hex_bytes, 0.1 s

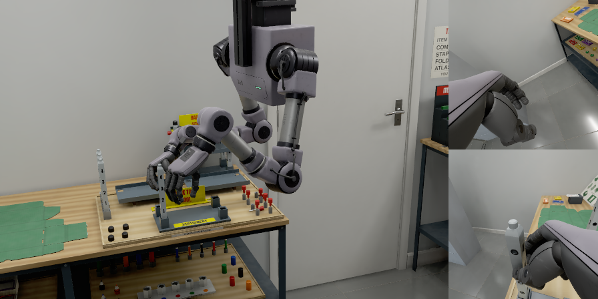R -261 710 1782, 14 77 -62, -97 -3 -26, 15, tips 16 31 125, 22 61 125, 5 61 125, -12 43 56, -28 40 51. L -132 553 1315, 0 100 0, 88 0 47, 38, tips 15 -21 124, 23 -73 125, 5 -73 125, -13 -74 122, -34 -74 109. Base. Camera 1738, -1 31 95, 100 4 0

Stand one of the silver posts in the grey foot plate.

800800800800800800D3A8017F07F880180C80580080C8048008008008008008008008008008008008009B7800800800800800800800800800800800800800800800800800800
